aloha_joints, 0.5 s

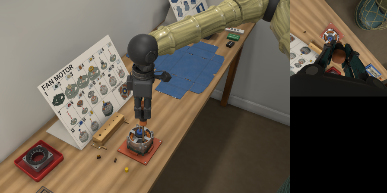R joints 107 60 76 123 -83 -85 36, 607 -249 256, 0 1 -100, -44 90 1, 27. Torso joints 698. Camera 277 323 921, 36 -64 -68, -87 -50 0
[1.861, 1.050, 1.321, 2.154, -1.445, -1.491, 0.628, 0.24, 0.698]

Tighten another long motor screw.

[1.831, 1.048, 1.355, 2.155, -1.456, -1.512, -0.397, 0.00, 0.698]
